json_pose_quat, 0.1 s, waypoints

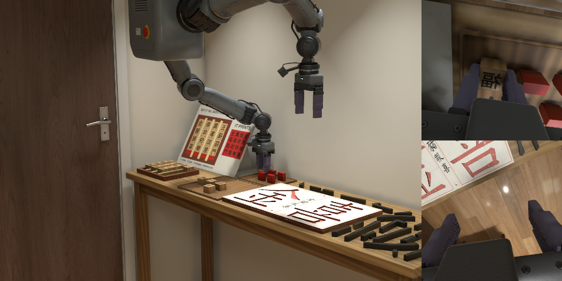R 325 -399 382, 0 0 -100, 0 -100 0, 94. L 518 249 35, 0 0 -100, 21 -98 0, 33. Base. Camera -797 -2146 692, 40 90 -19, 91 -41 -2
{"right": {"position": [0.325, -0.399, 0.382], "rotation": [0.000, 1.000, 0.000, 0.000], "gripper": 0.094}, "left": {"position": [0.518, 0.249, 0.035], "rotation": [0.001, 0.994, 0.106, 0.002], "gripper": 0.033}, "base": [0.000, 0.000, 0.000]}

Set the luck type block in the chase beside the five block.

{"right": {"position": [0.325, -0.399, 0.381]}, "left": {"position": [0.516, 0.249, 0.045], "rotation": [0.000, 0.994, 0.106, 0.000], "gripper": 0.000}}
